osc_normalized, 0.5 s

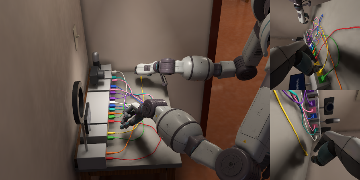R 667 -361 55, 27 -74 -61, 96 22 17, 7, tips 21 39 153, 23 78 155, 8 54 92. L 657 159 87, 69 17 -70, -23 97 2, 4, tips 21 -40 153, 24 -76 155, 9 -55 93. Base. Camera 327 1274 1084, 19 -80 -57, -98 -21 -4

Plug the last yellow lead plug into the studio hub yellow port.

[-0.002, 0.057, -0.138, -0.149, -0.036, 0.061, 0.88, 0.000, 0.000, 0.000, 0.000, 0.000, 0.000, 0.000, 0.000, 0.000, -0.014, -0.085, 0.144, -0.154, 0.504, 0.135, 0.90, 0.000, 0.000, 0.000, -0.003, -0.007, 0.000, 0.000, 0.000, 0.000, 0.000, 0.000, 0.000]
